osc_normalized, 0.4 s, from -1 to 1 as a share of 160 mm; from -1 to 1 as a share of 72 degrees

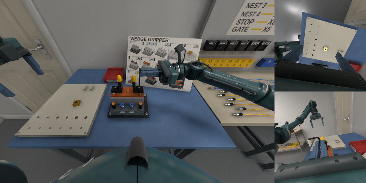R 426 -19 1056, -8 100 0, 100 8 0, 5. L 367 385 1059, 1 0 -100, 100 1 1, 110. Base. Head 0 43. Camera 112 0 1247, 73 0 -68, 0 -100 0

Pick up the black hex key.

[0.003, 0.000, -0.032, -0.003, 0.000, 0.003, 0.99, 0.000, 0.000, 0.000, 0.000, 0.000, 0.000, -1.00, 0.000, 0.000, 0.000, 0.000, 0.000]
